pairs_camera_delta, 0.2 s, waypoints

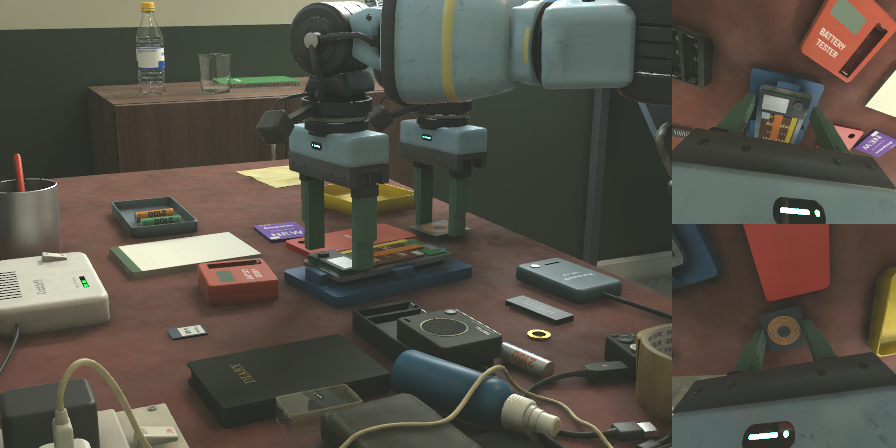R 130 -5 1108, 0 97 26, -55 -21 81, 53. L 2 23 904, 1 97 26, -56 -21 80, 77. Camera 300, 0 -97 -26

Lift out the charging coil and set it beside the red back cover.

R: position x=+0 y=+7 z=+2 rotation rx=-0.1 ry=+0.0 rz=+0.0 grip=-6 | L: position x=+0 y=+5 z=+1 rotation rx=+0.0 ry=+0.0 rz=+0.1
